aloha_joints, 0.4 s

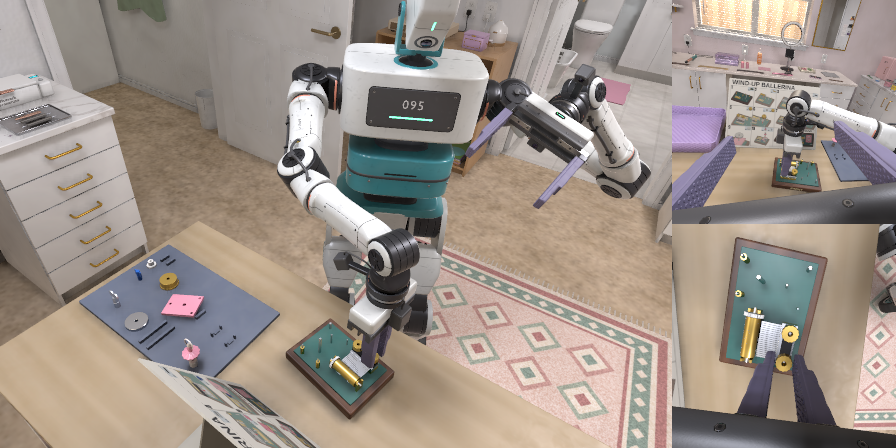R joints 78 0 -64 41 -118 98 165, 601 -56 872, -1 -1 -100, -79 61 0, 23. L joints 50 57 -12 139 -105 68 44, 450 132 1192, 72 -63 -30, -56 -78 29, 128. Torso joints 332. Base. Camera 1086 -131 1562, -78 -2 -62, -7 100 6
[0.869, 0.996, -0.209, 2.434, -1.837, 1.186, 0.774, 1.00, 1.359, -0.008, -1.108, 0.724, -2.062, 1.712, 2.871, 0.18, 0.332, 0.000, 0.000, 0.000]

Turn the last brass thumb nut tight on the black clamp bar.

[0.869, 0.996, -0.209, 2.434, -1.837, 1.186, 0.774, 1.00, 1.354, -0.005, -1.109, 0.727, -2.058, 1.704, 2.843, 0.27, 0.332, 0.000, 0.000, 0.000]
